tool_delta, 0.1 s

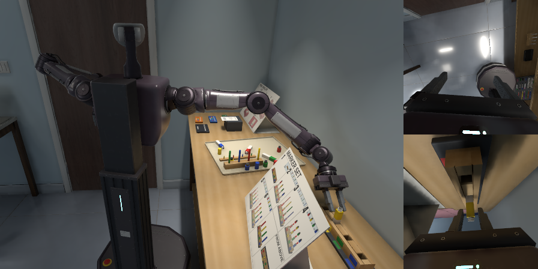R 513 613 723, 5 62 -79, 100 0 7, 33. L -600 612 1469, 0 100 0, 99 0 -17, 110. Base. Camera 706, 1 41 91, 100 -2 0

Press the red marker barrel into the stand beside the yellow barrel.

R500499475500501501500 L500500500 B500500500
